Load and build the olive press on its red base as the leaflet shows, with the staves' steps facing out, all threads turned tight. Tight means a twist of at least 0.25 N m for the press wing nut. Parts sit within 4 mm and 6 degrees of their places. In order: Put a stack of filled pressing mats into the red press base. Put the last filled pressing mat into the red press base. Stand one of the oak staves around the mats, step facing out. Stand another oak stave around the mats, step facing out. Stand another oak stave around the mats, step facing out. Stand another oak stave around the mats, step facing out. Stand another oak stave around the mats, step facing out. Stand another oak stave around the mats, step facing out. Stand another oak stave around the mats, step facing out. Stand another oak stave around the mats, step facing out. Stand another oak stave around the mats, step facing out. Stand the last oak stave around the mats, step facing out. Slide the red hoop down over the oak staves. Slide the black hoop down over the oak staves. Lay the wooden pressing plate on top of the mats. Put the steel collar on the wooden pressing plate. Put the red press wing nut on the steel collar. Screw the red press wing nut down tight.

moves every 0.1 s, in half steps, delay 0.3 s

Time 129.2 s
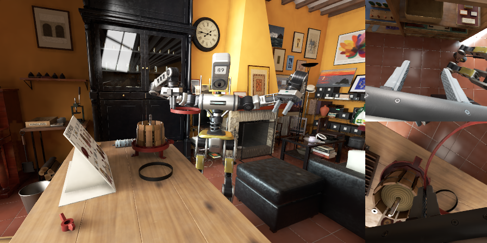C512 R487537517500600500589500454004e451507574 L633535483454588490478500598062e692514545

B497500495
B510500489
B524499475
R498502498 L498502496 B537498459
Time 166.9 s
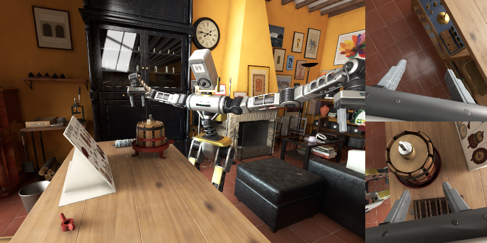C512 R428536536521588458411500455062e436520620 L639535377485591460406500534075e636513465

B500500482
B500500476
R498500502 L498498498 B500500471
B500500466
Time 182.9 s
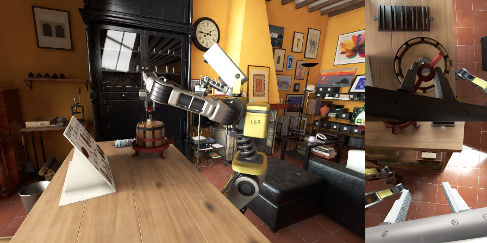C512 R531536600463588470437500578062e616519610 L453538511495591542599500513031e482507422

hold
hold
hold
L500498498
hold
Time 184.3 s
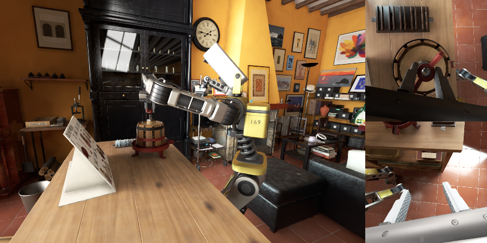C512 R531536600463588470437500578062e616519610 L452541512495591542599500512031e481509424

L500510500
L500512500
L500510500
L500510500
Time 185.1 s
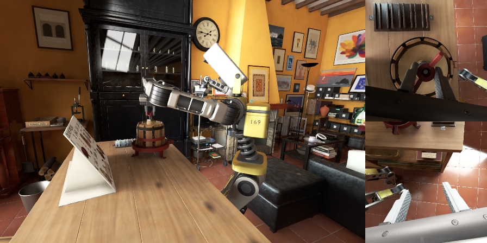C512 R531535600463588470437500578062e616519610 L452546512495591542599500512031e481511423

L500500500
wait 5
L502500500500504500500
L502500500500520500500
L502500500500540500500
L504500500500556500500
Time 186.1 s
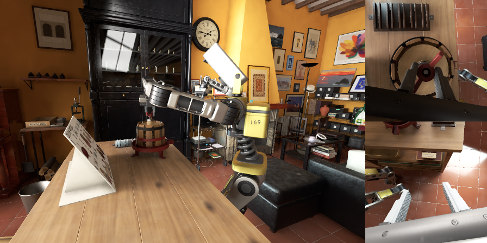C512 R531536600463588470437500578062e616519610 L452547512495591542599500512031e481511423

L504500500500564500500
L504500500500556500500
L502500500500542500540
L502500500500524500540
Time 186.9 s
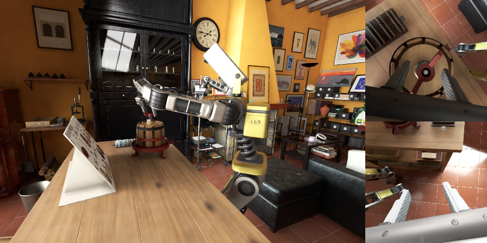C512 R531535600463588470437500578062e616519610 L453547512519591538589500454072e478515431

L500498500498498502500
L502496500489498507500
L508494501477500513500
L515492504464502518500
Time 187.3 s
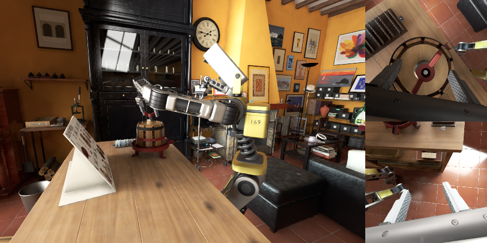C512 R531535600463588470437500578062e616519610 L453547512520591538589500454090e478515431

L521490506456502523500
L525490507462502522500
L531494507472502517500
L543498503485502508500
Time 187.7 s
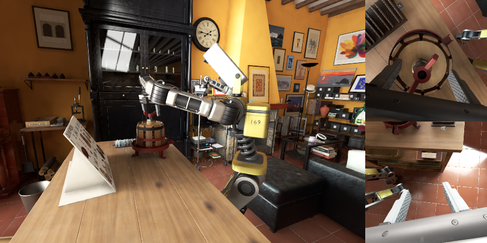C512 R531535600463588470437500578062e616519610 L456545512510598518588500453090e479510437

L556498498494504503500e505484491
L558500476500506500500e500488466
L549502450500506498500e498496442
L525502433500506498500
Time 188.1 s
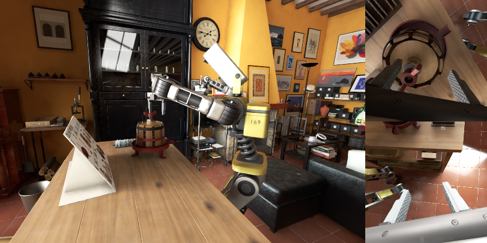C512 R531536600463588470437500578062e616519610 L464544514500600500588500452090e482504446

L496500426500506500500
L463500438500506500500
L441502456500506498500
L430502490500506498500
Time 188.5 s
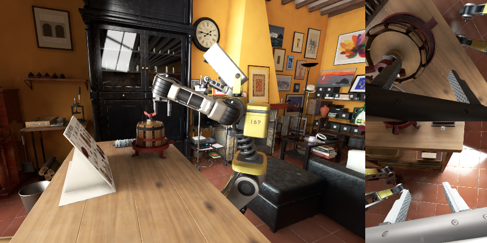C512 R531535600463588470437500578062e616519610 L472545503499600500585501448090e482503434

L430502520498506500500
L449502548498506500500
L473502563500506502500
L507502568500506502500
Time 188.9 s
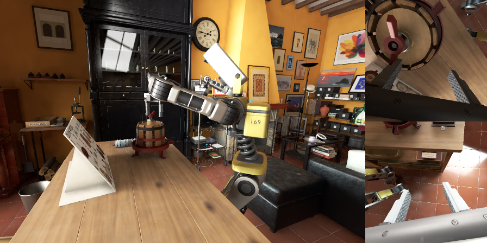C512 R531535600463588470437500578062e616519610 L459545496501600500582500443089e481505428

L539502558500506502500
L560502534500506500500
L569500504502506500500e502490482
L561500469502506500500e501490454
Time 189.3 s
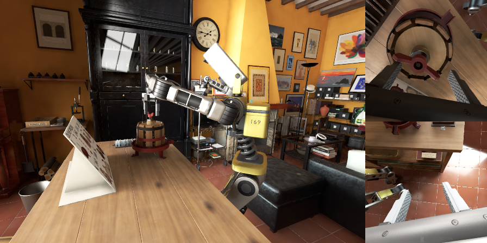C512 R531536600463588470437500578062e616519610 L455545507500600500580500440089e481505442

L546500445500506500500
L516500430500506500500
L486500429500506498500
L455502443500506498500
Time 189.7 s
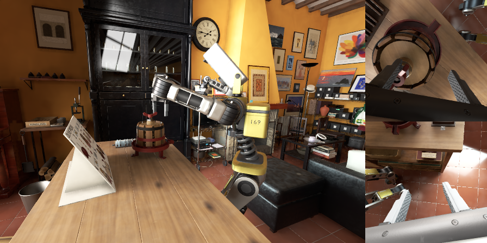C512 R531536600463588470437500578062e616519610 L468545509500600500577500437090e481504439

L434502465498506500500
L427502498498506500500
L435502529500506500500
L458502555500504500500
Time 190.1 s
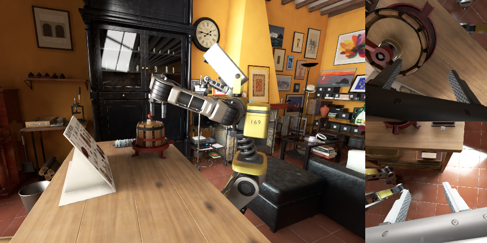C512 R531535600463588470437500578062e616519610 L465546495500600501574500432090e482506426

L483502568500504500500
L517502566
L546502553
L565502527500500502500e504488502
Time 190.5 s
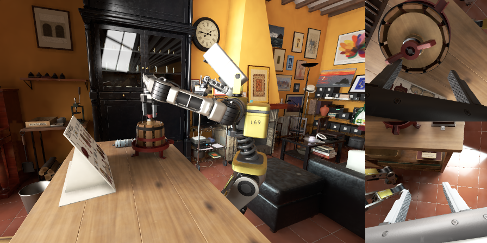C512 R531535600463588470437500578062e616519610 L453546502501600500571499429089e480507435

L570500496
L560500463
L540500441
L508500431
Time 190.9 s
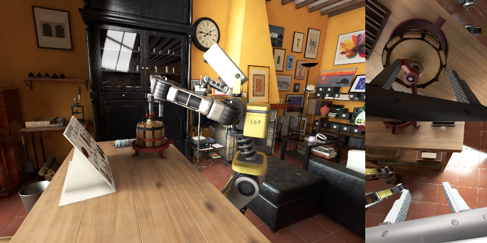C512 R531536600463588470437500578062e616519610 L461546511500600500570500429090e481506443

L476502432
L448502451
L433502475
L431502510
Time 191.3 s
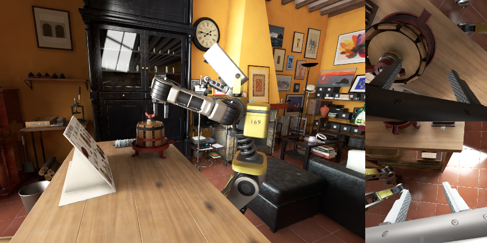C512 R531535600463588470437500578062e616519610 L469546498500600500570501429090e481506430

L440502541
L467502562
L496502571
L529502563e505488550
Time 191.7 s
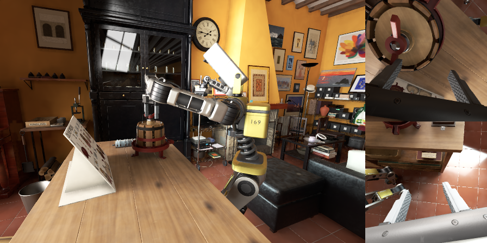C512 R531535600463588470437500578062e616519610 L456547496501600500570500429089e481508428

L554502548
L568500517
L571500486
L553500456
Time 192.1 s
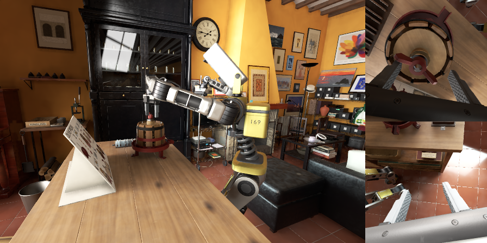C512 R531536600463588470437500578062e616519610 L457547509500600500570500429090e480507442

L531500436
L498500428
L469502435
L443502460
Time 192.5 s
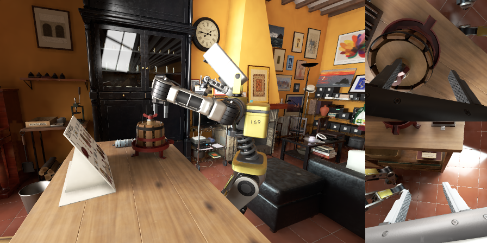C512 R531536600463588470437500578062e616519610 L470547505499600500570500429090e481506436

L428502488
L432502520
L447504546
L474502559
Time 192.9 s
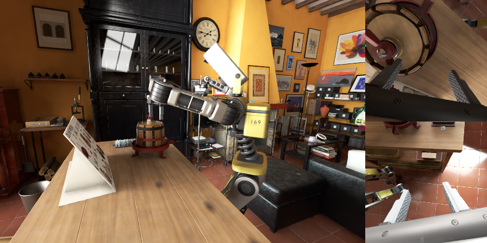C512 R531535600463588470437500578062e616519610 L462548494500600500570500429089e481508425

L498502559
L513500547
L520500534
L518500520
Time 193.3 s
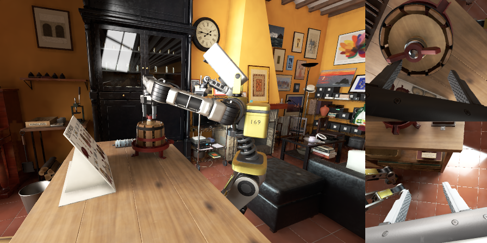C512 R531536600463588470437500578062e616519610 L453548503500600500570499429089e480508436

L515500512
hold
hold
hold
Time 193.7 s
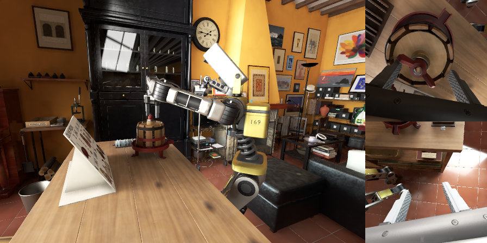C512 R531535600463588470437500578062e616519610 L456548509500600500570500429089e480508443

L484500504500502500494
L471500507500502500472
L477502507500502500500
L492502503500508500500
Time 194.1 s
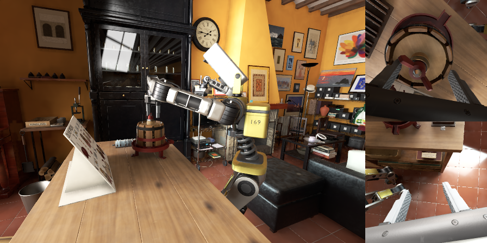C512 R531535600463588470437500578062e616519610 L456548510500600500570500429089e480508443

L500500500500528500500e502494500
L500498500500550500500
L500498500500562500500
L500502500500568500500
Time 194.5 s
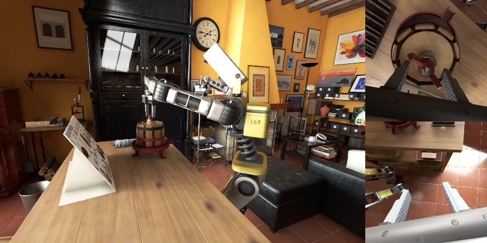C512 R531535600463588470437500578062e616519610 L453548511500600500566500425062e480508446

L500502500500568500500
L500500500500568500500
L500500500500568500500
L500500500500564500500
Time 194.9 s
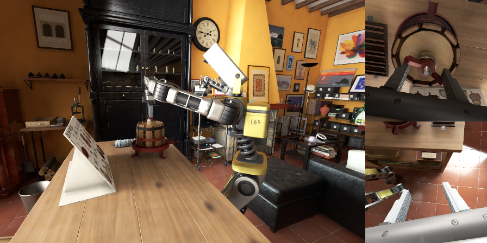C512 R531535600463588470437500578062e616519610 L453548511500600500524500403062e480508446

L500500500500548500500
L500500500500530500500
L500498500500522500500
L500498500500522500500
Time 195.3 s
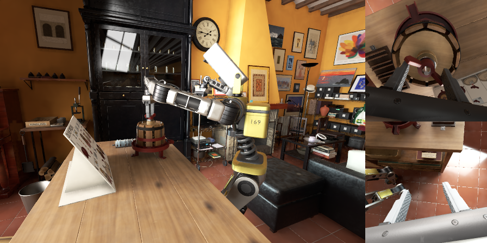C512 R531536600463588470437500578062e616519610 L453548511500600500477500403062e480509446

L500498500500522500500
L500498500500522500500
L500498500500524500500
L500498500500526500500
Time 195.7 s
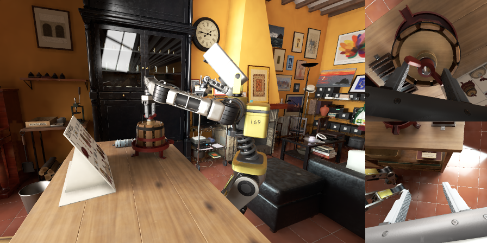C512 R531536600463588470437500578062e616519610 L453548511500600500462500407062e480510446

L500498500500522500500
L500498500500518500500
L500498502500518500500
L500498502500520500500
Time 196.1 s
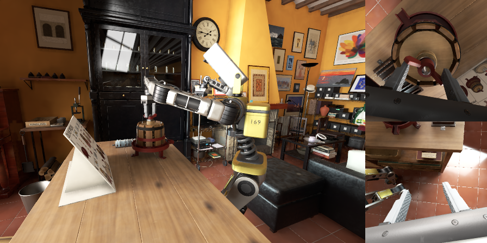C512 R531535600463588470437500578062e616519610 L453548511500600500452500412062e480510446

L500500500500500500500
hold
hold
hold
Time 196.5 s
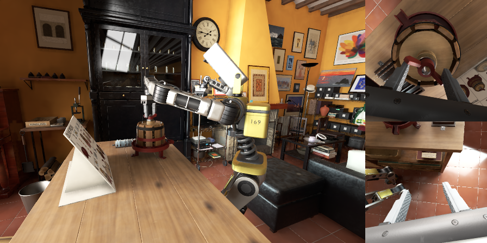C512 R531535600463588470437500578062e616519610 L453548511500600500451500413062e480510447

hold
hold
L500500500500506500500
L500500500500510500500
L500500500500512500500
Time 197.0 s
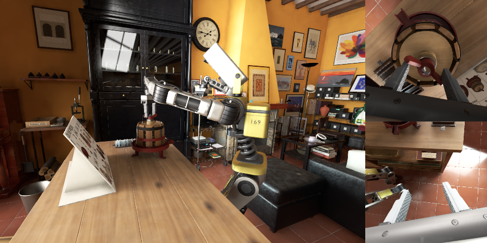C512 R531535600463588470437500578062e616519610 L453548511500600500452500412062e480510446

L500500500500514500500
L500500500500514500500
L500500500500514500500
hold
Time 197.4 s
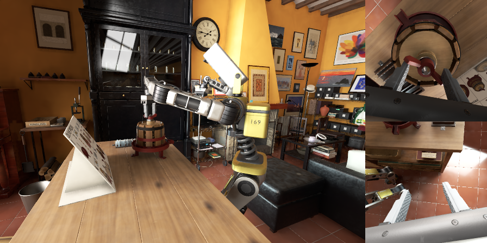C512 R531536600463588470437500578062e616519610 L453548511500600500450500413062e480510446

hold
L500500500500496500500
L500496500500482500500
L500480500500484500500
L500462496500494500528
L503444475500488500500e510464485
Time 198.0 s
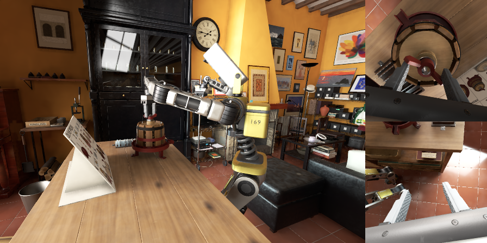C512 R531535600463588470437500578062e616519610 L453548511500600500453500412062e480510446

L504436449500474500500e515446456
L507448417500456500500e514450424
L508464394500442500500e513472400
L510472386500438498500e521478395
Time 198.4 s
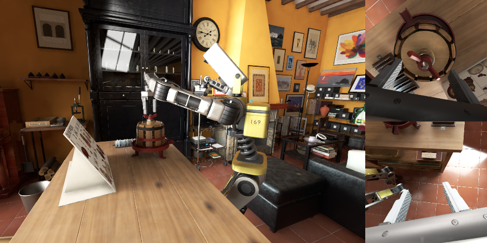C512 R531536600463588470437500578062e616519610 L453541509500600500463500407090e481506446

L510474386500438498500e527480398
L512474390500438500500e530488406
L511476398498444500500e535488418
L508482423498458498500e530490442
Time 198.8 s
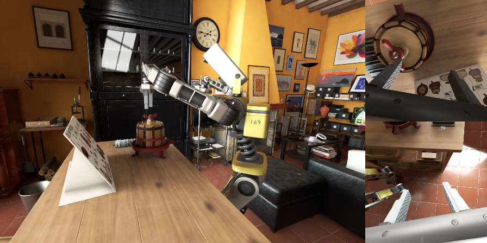C512 R531536600463588470437500578062e616519610 L455531488500600500501500400090e485498426

L505488451500472498500
L502494478500486500500
hold
hold
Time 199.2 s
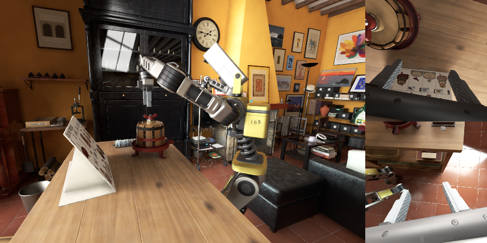C512 R531535600463588470437500578062e616519610 L457526467500600500541500409090e492495408

hold
hold
hold
hold
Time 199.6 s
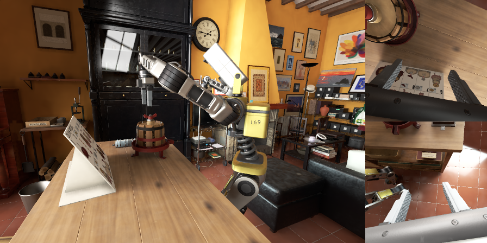C512 R531536600463588470437500578062e616519610 L458526464500600500546500411090e493495406

hold
hold
hold
hold
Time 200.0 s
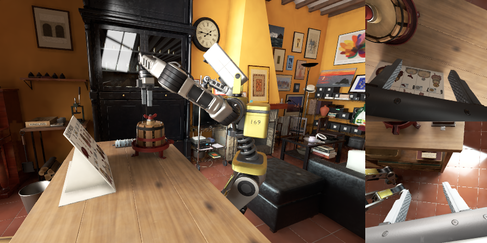C512 R531535600463588470437500578062e616519610 L457526464500600500546500411090e493495406

hold
hold
hold
hold
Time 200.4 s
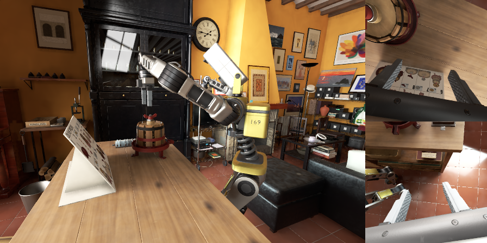C512 R531535600463588470437500578062e616519610 L457526464500600500546500411090e493495406

done
